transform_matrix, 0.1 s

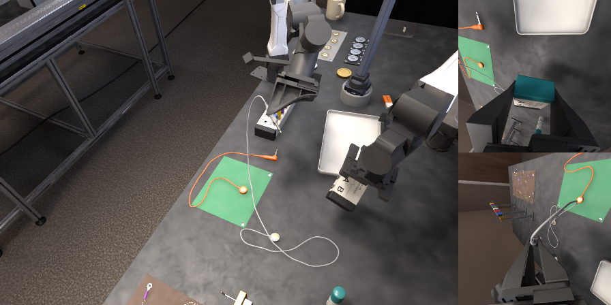R 465 -51 264, 80 22 -56, -46 -38 -80, 12. L 413 174 136, 16 -28 -95, -15 94 -31, 65. Camera 943 268 792, -46 -46 -76, -63 77 -8
right matrix: 0.386 -0.459 0.800 0.465 -0.900 -0.376 0.219 -0.051 0.200 -0.805 -0.559 0.264; gripper: 0.012
left matrix: -0.976 -0.151 0.155 0.413 -0.190 0.940 -0.284 0.174 -0.103 -0.307 -0.946 0.136; gripper: 0.065

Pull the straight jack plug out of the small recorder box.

right matrix: 0.344 -0.442 0.829 0.466 -0.915 -0.356 0.190 -0.062 0.211 -0.823 -0.527 0.280; gripper: 0.002
left matrix: -0.977 -0.165 0.139 0.409 -0.194 0.953 -0.233 0.185 -0.094 -0.255 -0.963 0.132; gripper: 0.055
